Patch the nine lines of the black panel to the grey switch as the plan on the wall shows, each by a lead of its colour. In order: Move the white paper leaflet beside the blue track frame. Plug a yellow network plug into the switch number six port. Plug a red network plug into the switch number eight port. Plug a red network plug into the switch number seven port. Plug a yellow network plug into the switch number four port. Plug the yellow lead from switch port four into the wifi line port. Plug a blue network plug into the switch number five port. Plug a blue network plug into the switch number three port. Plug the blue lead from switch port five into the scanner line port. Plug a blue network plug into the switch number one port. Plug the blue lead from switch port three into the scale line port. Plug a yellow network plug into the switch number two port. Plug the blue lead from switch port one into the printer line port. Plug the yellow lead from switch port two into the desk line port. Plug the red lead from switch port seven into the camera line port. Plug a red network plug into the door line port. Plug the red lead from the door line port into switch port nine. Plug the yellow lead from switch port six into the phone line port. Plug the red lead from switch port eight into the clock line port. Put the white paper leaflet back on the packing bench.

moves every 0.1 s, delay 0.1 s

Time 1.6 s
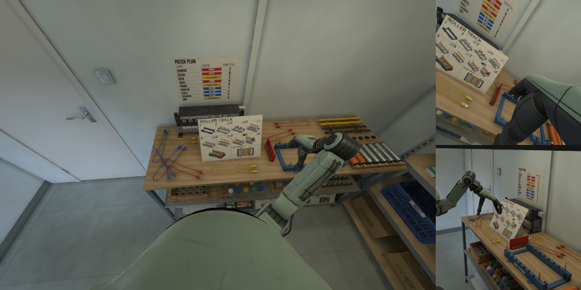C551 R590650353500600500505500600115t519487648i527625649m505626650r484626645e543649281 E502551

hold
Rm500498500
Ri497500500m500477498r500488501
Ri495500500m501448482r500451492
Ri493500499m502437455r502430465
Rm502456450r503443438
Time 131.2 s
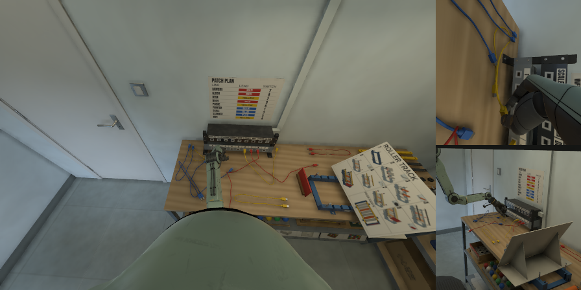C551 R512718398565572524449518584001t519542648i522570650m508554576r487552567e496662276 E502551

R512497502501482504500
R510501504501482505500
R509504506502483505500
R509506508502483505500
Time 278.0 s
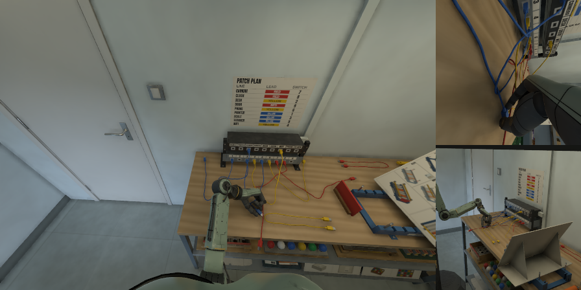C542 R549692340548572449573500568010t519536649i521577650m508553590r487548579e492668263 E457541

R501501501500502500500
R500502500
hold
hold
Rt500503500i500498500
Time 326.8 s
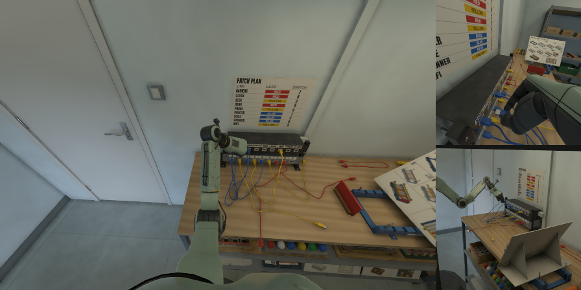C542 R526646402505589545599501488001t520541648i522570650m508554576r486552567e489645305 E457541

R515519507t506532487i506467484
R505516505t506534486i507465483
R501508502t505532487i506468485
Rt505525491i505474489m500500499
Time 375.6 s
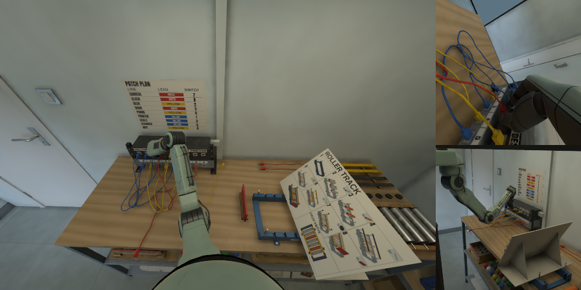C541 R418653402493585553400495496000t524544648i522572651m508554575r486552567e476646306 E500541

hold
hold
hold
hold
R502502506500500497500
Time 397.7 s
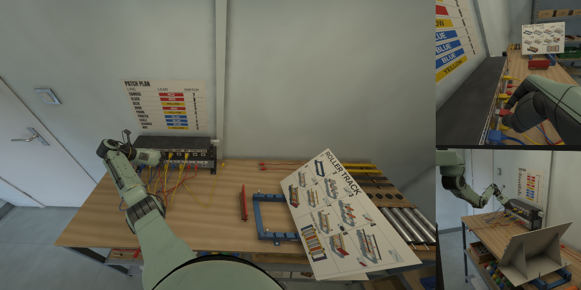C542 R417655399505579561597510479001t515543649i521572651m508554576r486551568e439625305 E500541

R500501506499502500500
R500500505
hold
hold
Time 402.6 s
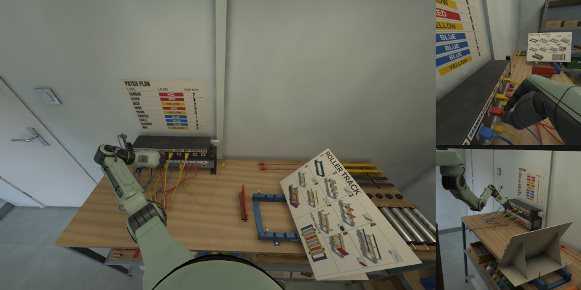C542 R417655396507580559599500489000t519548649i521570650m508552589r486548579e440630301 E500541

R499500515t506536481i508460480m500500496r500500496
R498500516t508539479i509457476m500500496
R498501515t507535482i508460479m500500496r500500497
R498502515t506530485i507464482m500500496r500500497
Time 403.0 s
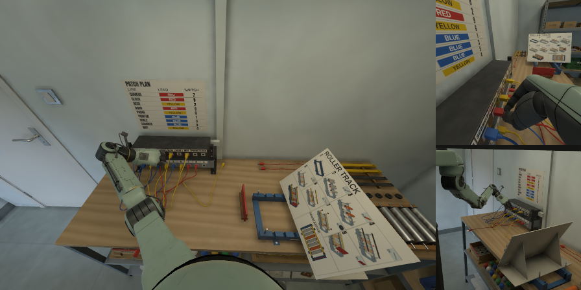C541 R417654400508580559599500488000t517551647i522568650m508553586r486548576e439625305 E500541

R498503515t505525488i506468485m500500496r500500497
Rt505520491i505472488m500500496r500501497
R500503515t504516494i504476491
Rt503511496i503481493m500500499r500501499
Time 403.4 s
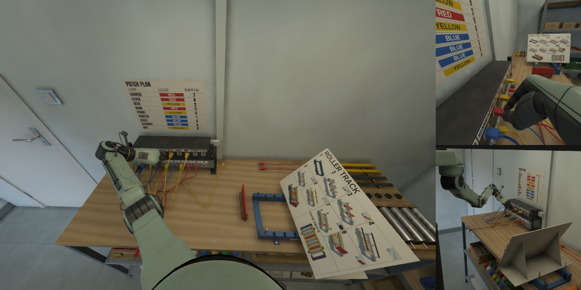C541 R416654400508581558599499487000t517552647i521569651m508553581r486549572e438624306 E500541

R500503515t503506498i502486496m500500502r500500501
Rt503502500i502490498m500500503r500500502
R500503514t503502500r500500503
R502504507t502499500i501493498m500500503r500500503
R504505500t502493500i500499498r500499505
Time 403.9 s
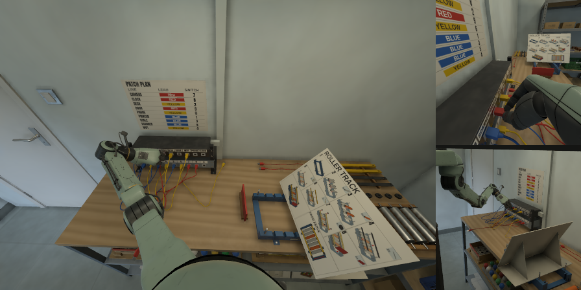C541 R416654400508581559599500487000t518550648i521570651m508553582r486549573e438624306 E500541

R503505499t502490501i500505499m500501504r500499505
R502502499t501497501i500501500m500500503r500499504
R502494496500498499500t501496501i500503501m500500503r500500502
R502487492500497497500t500494500i499504500m500500502
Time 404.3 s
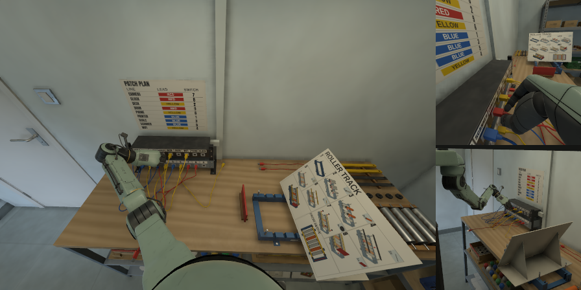C542 R417655398507580559599500489002t519542649i521571650m508553586r486548579e440628302 E500541

R507487492499494495500t500491500i499507500m500500502
R515490494497491492500t500501500i500500499
R523495496496490489500t500501500i500501500m500499501
R530498497496489487500t500498500i499504500
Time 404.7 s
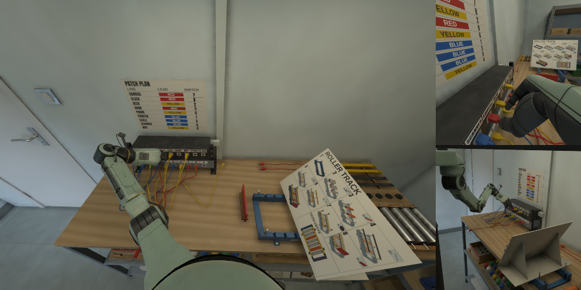C542 R421650395507581558600492498010t519536649i521575650m508553589r486548580e443633299 E500541

R535499498495489487500t500493500i499507500
R538499498493489487500
R543498498491490487500
R548496497490492489500
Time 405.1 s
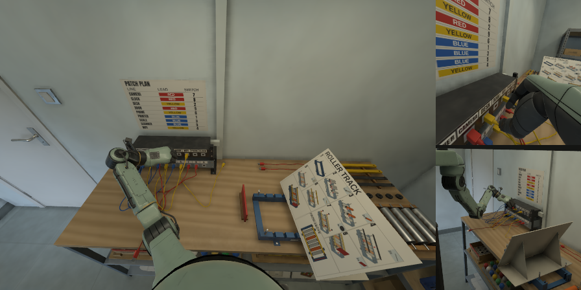C542 R436649393513584552595474517015t519532649i520580650m508552590r486548580e452644294 E500541

R551494497489493493500
R552493496488493496500
R553492497488493500500
R554491497487493503500
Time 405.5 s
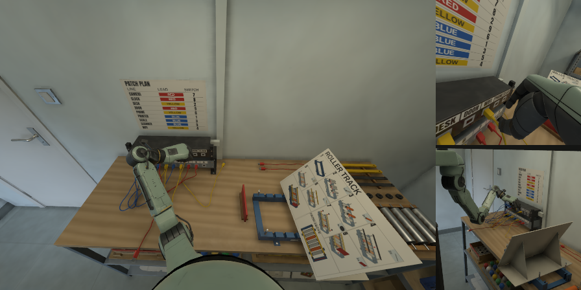C542 R458647391517590539589468534016t519531649i520581650m508552590r486548580e463650293 E500541

R554492499488491505500
R554494502489489506500
R554499506491487506500
R554503510492486505500
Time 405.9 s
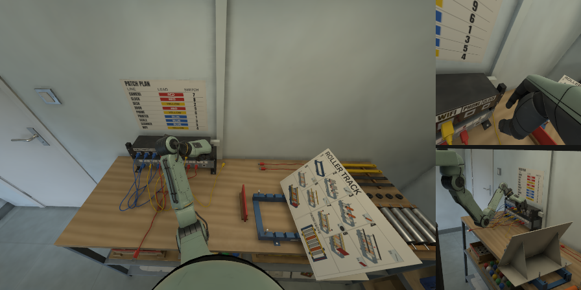C542 R481644390506597524584483551016t519531649i520581650m508552589r486548580e477652297 E500541

R553509512494486504500
R551513514497486504500
R549517513498487504500
R549518512499488504500
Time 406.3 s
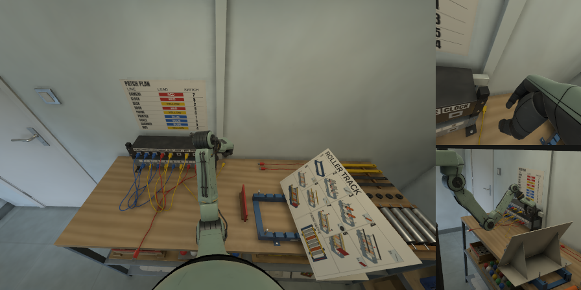C542 R504648395494599514572494569016t519531649i520581650m508552589r486548580e493652300 E500541

R551517509501489504500
R552516507501489504500
R552514505501489503500
R552512504502489502500
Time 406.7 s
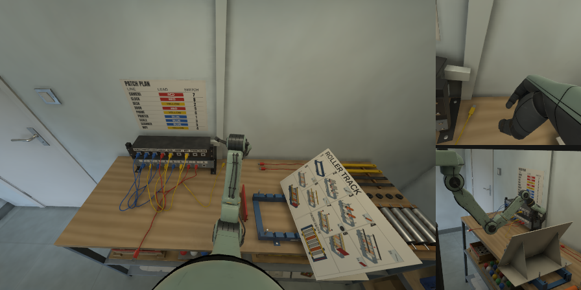C542 R526655398486598511558499581016t519531649i520581650m508552589r486548580e508653298 E500541

R552512504501488501500
R552512505500487501500
R552512507500487502500
R551513509500487503500
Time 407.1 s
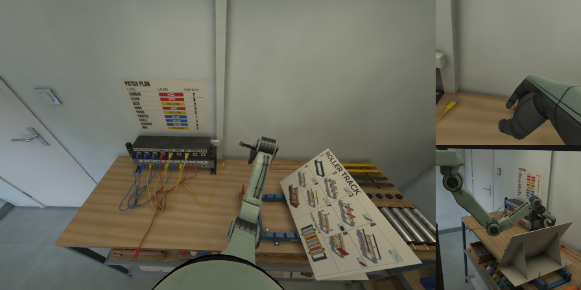C542 R549660400481598508541500591016t519531649i520581650m508552589r486548580e522650299 E500541

R545512508501487505500
R539511507501489505500
R535511506501490505500
R530514504502491506500
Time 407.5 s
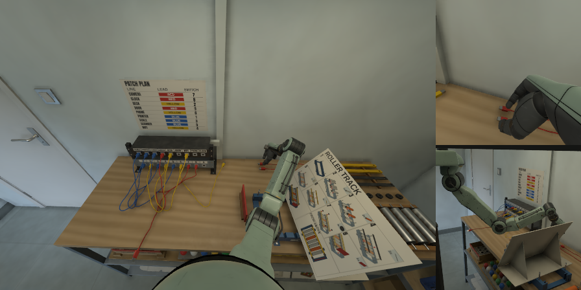C542 R569665403474596504523502597016t519531649i520581650m508552589r486548580e537640302 E500541

R527517503503493506500
R520519501502496504500
R511519500501498502500
R503515500
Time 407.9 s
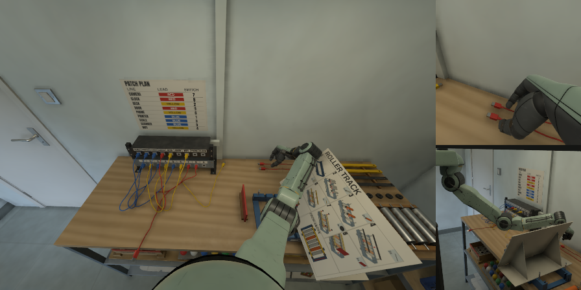C542 R581672404465594503511501599016t519531649i520581650m508552589r486548580e548630305 E500541

R500507500
hold
hold
R499501501
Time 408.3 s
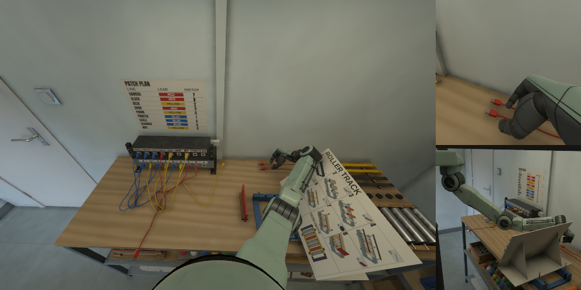C542 R582676404464593503511500599016t519531649i520581650m508552589r486548580e550629305 E500541

R493507505
R487513509
R484521512500501500500
R484525512
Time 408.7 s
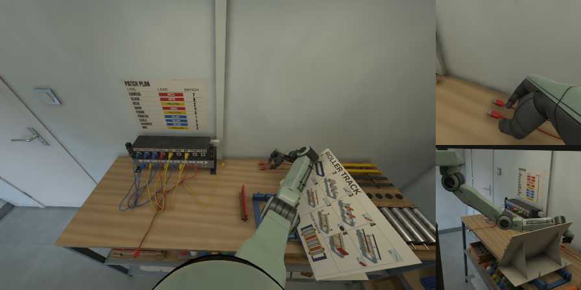C542 R579679406464593503511500599016t519531649i520581650m508552589r486548580e548629306 E500541

R488523508501501500500
R494519505501501500500
R498515502
R499511501
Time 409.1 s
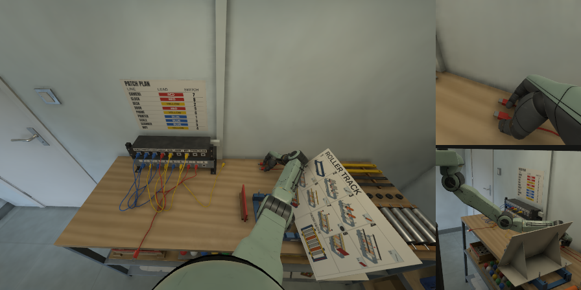C542 R574689410464593504512500599016t519531649i520581650m508552589r486548580e545630307 E500541

R499506500
hold
Rt500503500i500499500
R500503500t500506500i500496500
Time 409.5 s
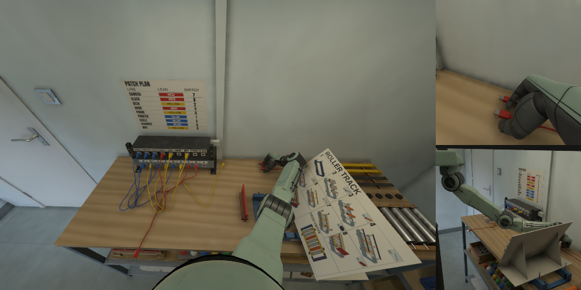C542 R574691410464593505512500599017t520531649i520581650m508552589r486548580e545629308 E500541

Ri500496500
Rt499507499i500495500
Rt499506499i500495500
Rt499506499i501495500
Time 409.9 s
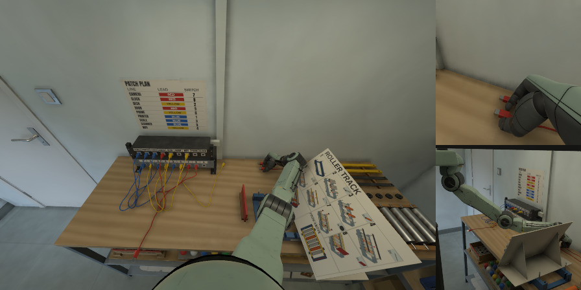C542 R574691410464593504512500599010t520535649i521576650m508552589r486548580e546629308 E500541

Rt499505500i501495500
Rt499504500i501495500
Rt499505500i500495500
Rt499507498i500494498
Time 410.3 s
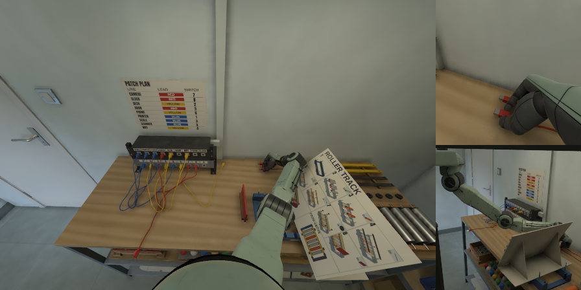C542 R574691410464593504512500599004t521538649i522571651m508552589r486548580e546629308 E500541

Rt501520493i503482493m500500497r500500497
Rt503532487i506471486m500500496r500500496
Rt503535485i506469484
Rt503535485i507468484m500500496r500500497
